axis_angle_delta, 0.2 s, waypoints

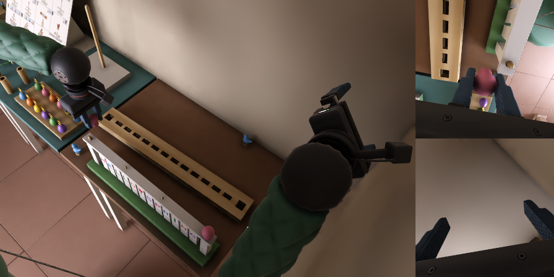R 705 -355 499, 95 -1 -32, -21 -77 -61, 110. L 514 237 188, 1 0 -100, -100 0 -1, 28. Camera 257 -351 919, 47 33 -82, 63 -78 5

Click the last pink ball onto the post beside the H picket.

right position: 0.0 0.0 0.0
left position: -3.1 -1.4 1.7; rotation: -0.10 0.99 -0.10 0.4; gripper: 1.9
